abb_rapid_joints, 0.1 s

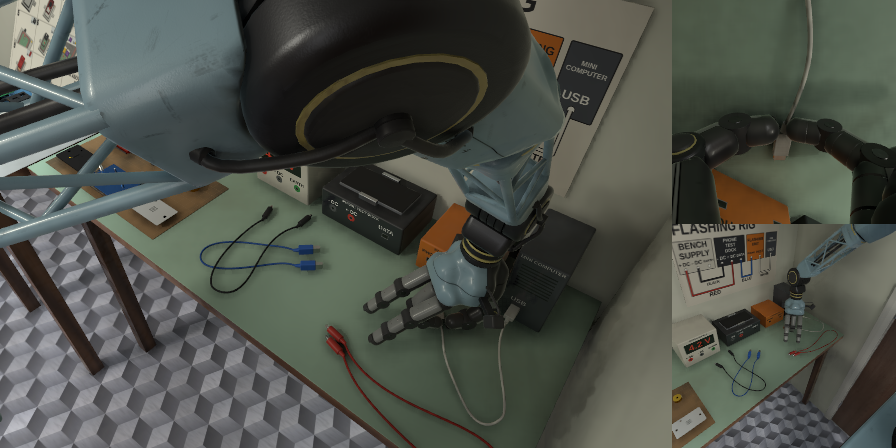R joints 45 65 33 88 -40 48 -138, 709 -266 4, -11 8 -99, -78 61 13, 5, tips 0 -17 157, 30 119 161, 0 12 159, -30 118 163. Torso joints 579. Camera 248 -457 676, 52 50 -69, 71 -70 3
MoveAbsJ [44.9,64.5,33.1,88.2,-39.7,47.5,-137.6], vmax, fine, tool0;
g_MoveTo 5.2;
Set_thumb [0.0,-16.6,156.5];
Set_index [30.3,119.5,161.2];
Set_middle [0.0,11.9,158.9];
Set_ring [-30.3,118.0,162.5];
Set_torso [579.3];

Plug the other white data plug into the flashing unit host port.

MoveAbsJ [44.9,64.6,33.1,88.2,-39.7,47.6,-137.6], vmax, fine, tool0;
g_MoveTo 0.0;
Set_thumb [0.0,-14.5,155.8];
Set_index [30.3,111.5,167.2];
Set_middle [0.0,7.8,157.1];
Set_ring [-30.3,110.0,168.5];
